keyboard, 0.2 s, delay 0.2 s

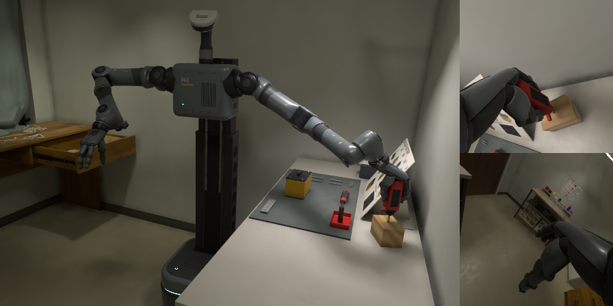R -520 422 1264, -5 99 -16, -24 -16 -96, 96, tips 17 -13 122, 29 106 123, 6 107 125, -13 40 66. L 568 450 1064, 4 100 7, -99 5 -9, 36, tips 11 -21 123, 26 -71 124, 6 -74 125, -14 -66 121. Base. Camera 613, 1 28 96, 100 -3 0

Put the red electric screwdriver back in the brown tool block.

L> f4 w1 x15
